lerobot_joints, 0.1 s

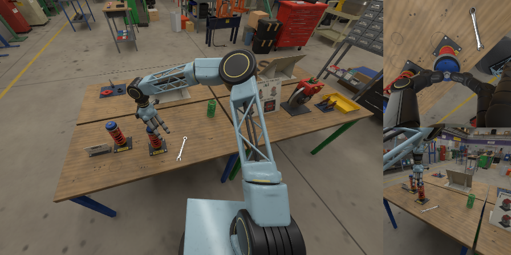R joints -4 58 64 91 -55 68 -154, 597 495 249, 0 0 -100, -59 -81 0, 11, tips 0 -19 158, 30 124 157, 0 16 160, -30 125 157. Torso joints 567. Camera 17 208 935, 65 3 -76, 5 -100 0
{"j1.pos": -4.4, "j2.pos": 57.6, "j3.pos": 63.6, "j4.pos": 90.5, "j5.pos": -54.7, "j6.pos": 67.7, "j7.pos": -153.7, "grip.pos": 8, "thumb_x.pos": 0.0, "thumb_y.pos": -18.7, "thumb_z.pos": 157.6, "index_x.pos": 30.3, "index_y.pos": 124.2, "index_z.pos": 157.3, "middle_x.pos": 0.0, "middle_y.pos": 16.0, "middle_z.pos": 160.3, "ring_x.pos": -30.3, "ring_y.pos": 124.7, "ring_z.pos": 157.0, "t1.pos": 567.0}

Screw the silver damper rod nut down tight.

{"j1.pos": -5.2, "j2.pos": 56.6, "j3.pos": 61.9, "j4.pos": 90.5, "j5.pos": -53.2, "j6.pos": 66.6, "j7.pos": -140.5, "grip.pos": 0, "thumb_x.pos": 0.0, "thumb_y.pos": -17.6, "thumb_z.pos": 156.0, "index_x.pos": 30.3, "index_y.pos": 117.2, "index_z.pos": 163.3, "middle_x.pos": 0.0, "middle_y.pos": 11.1, "middle_z.pos": 157.6, "ring_x.pos": -30.3, "ring_y.pos": 119.7, "ring_z.pos": 161.0, "t1.pos": 567.1}
